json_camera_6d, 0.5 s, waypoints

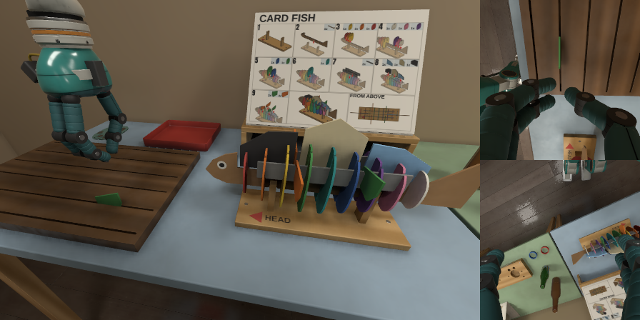R 276 -162 -119, 0 85 53, -85 -28 45, 126, tips 0 -75 146, 12 74 147, -12 74 147. L -228 -19 326, -1 88 48, 24 -46 85, 10, tips 0 14 145, 12 -13 146, -12 -13 147. Base. Head 32 32. Camera 284, 0 -85 -53
{"right": {"position": [0.276, -0.162, -0.119], "rotation": [-0.526, 0.455, -0.719, -0.851, -0.279, 0.446], "gripper": 0.126, "thumb": [0.000, -0.075, 0.146], "index": [0.012, 0.074, 0.147], "middle": [-0.012, 0.074, 0.147]}, "left": {"position": [-0.228, -0.019, 0.326], "rotation": [-0.972, -0.124, 0.201, 0.235, -0.465, 0.854], "gripper": 0.010, "thumb": [0.000, 0.014, 0.145], "index": [0.012, -0.013, 0.146], "middle": [-0.012, -0.013, 0.147]}, "base": [0.000, 0.000, 0.000], "head": [0.552, 0.560]}

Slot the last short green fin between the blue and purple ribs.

{"right": {"position": [0.276, -0.162, -0.119], "rotation": [-0.526, 0.455, -0.719, -0.851, -0.278, 0.446], "gripper": 0.126, "thumb": [0.000, -0.075, 0.146], "index": [0.012, 0.074, 0.147], "middle": [-0.012, 0.074, 0.147]}, "left": {"position": [-0.247, 0.041, 0.361], "rotation": [-0.985, -0.088, 0.147, 0.171, -0.471, 0.865], "gripper": 0.010, "thumb": [0.000, 0.013, 0.146], "index": [0.012, -0.013, 0.146], "middle": [-0.012, -0.012, 0.146]}, "base": [0.000, 0.000, 0.000], "head": [0.550, 0.558]}
